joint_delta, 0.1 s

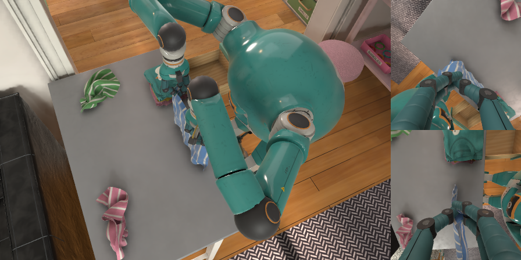R joints 141 55 -65 118 -60 99 95, 364 -45 940, 0 0 -100, -100 -8 0, 0, tips 0 -2 145, 12 1 145, -12 4 148. L joints 137 75 -60 129 125 -101 -130, 347 143 940, -1 0 -100, 75 -66 0, 0, tips 0 3 143, 12 4 143, -12 -5 148. Torso joints 275. Base. Camera 516 537 1740, -18 -46 -87, -94 33 2

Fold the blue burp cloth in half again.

R483500483491473490479500t500524484i500484491m500478488 L472498490494464508480500t500479487i500510494m500522488
